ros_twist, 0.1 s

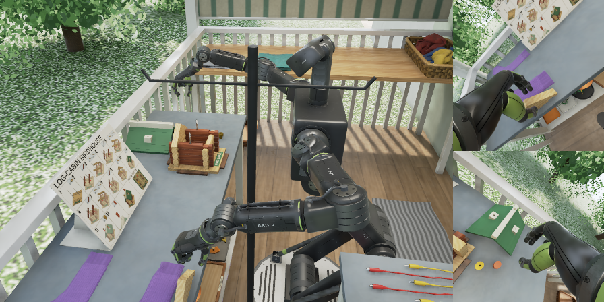R 630 -423 230, 2 5 -100, 100 -1 2, 37, tips 15 21 124, 23 72 125, 7 73 125, -10 40 66, -21 39 59. L 368 495 117, 3 0 -100, -99 15 -3, 37, tips 15 -21 124, 23 -73 125, 6 -73 125, -10 -40 66, -21 -39 59. Base. Camera 128 1206 942, 15 -84 -53, -99 -16 -3

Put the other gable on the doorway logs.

right_twist: {linear: {x: 0.000, y: 0.000, z: 0.000}, angular: {x: 0.00, y: 0.00, z: 0.00}}
right_gripper: {position: 0.037}
right_thumb: {thumb_x: 0.000, thumb_y: 0.000, thumb_z: 0.000}
right_index: {index_x: 0.000, index_y: 0.000, index_z: 0.000}
right_middle: {middle_x: 0.000, middle_y: 0.000, middle_z: 0.000}
right_ring: {ring_x: 0.000, ring_y: 0.000, ring_z: 0.000}
right_little: {little_x: 0.000, little_y: 0.000, little_z: 0.000}
left_twist: {linear: {x: 0.051, y: 0.050, z: -0.052}, angular: {x: -0.05, y: 0.07, z: 0.38}}
left_gripper: {position: 0.038}
left_thumb: {thumb_x: 0.000, thumb_y: 0.000, thumb_z: 0.000}
left_index: {index_x: 0.000, index_y: 0.000, index_z: 0.000}
left_middle: {middle_x: 0.000, middle_y: 0.000, middle_z: 0.000}
left_ring: {ring_x: 0.000, ring_y: 0.000, ring_z: 0.000}
left_little: {little_x: 0.000, little_y: 0.000, little_z: 0.000}
cmd_vel: {linear: {x: 0.000, y: 0.000}, angular: {z: 0.00}}
